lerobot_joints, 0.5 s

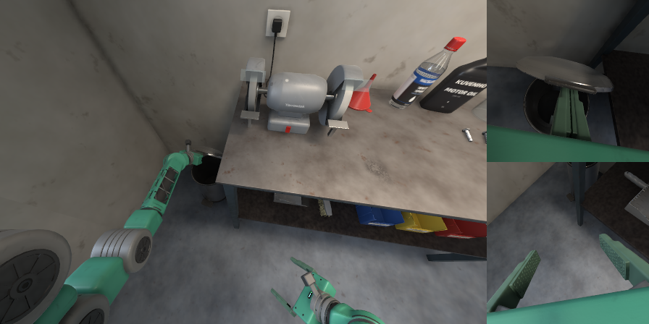R joints -4 -44 61 83 82 -124 136, 327 -64 679, -8 60 -79, 99 14 1, 104. L joints 50 -28 66 36 37 -38 152, 415 629 550, 63 35 -69, 49 -87 0, 0. Torso joints 120. Base. Head 49 58. Camera 245 52 1329, 35 41 -85, 76 -65 0
{"right_j1.pos": -4.4, "right_j2.pos": -43.8, "right_j3.pos": 60.9, "right_j4.pos": 82.9, "right_j5.pos": 81.5, "right_j6.pos": -124.4, "right_j7.pos": 136.4, "right_grip.pos": 100, "left_j1.pos": 49.5, "left_j2.pos": -28.3, "left_j3.pos": 66.4, "left_j4.pos": 36.1, "left_j5.pos": 37.3, "left_j6.pos": -38.1, "left_j7.pos": 151.8, "left_grip.pos": 0, "t1.pos": 120.4, "forward.pos": 0.0, "left.pos": 0.0, "turn_left.pos": 0.0, "pan.pos": 49.5, "tilt.pos": 57.7}

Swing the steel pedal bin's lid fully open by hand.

{"right_j1.pos": -4.4, "right_j2.pos": -43.8, "right_j3.pos": 60.9, "right_j4.pos": 83.0, "right_j5.pos": 81.6, "right_j6.pos": -124.5, "right_j7.pos": 136.4, "right_grip.pos": 100, "left_j1.pos": 45.8, "left_j2.pos": -5.5, "left_j3.pos": 58.0, "left_j4.pos": 23.9, "left_j5.pos": 33.9, "left_j6.pos": -36.3, "left_j7.pos": 156.9, "left_grip.pos": 0, "t1.pos": 120.4, "forward.pos": 0.0, "left.pos": 0.0, "turn_left.pos": 0.0, "pan.pos": 49.5, "tilt.pos": 57.7}
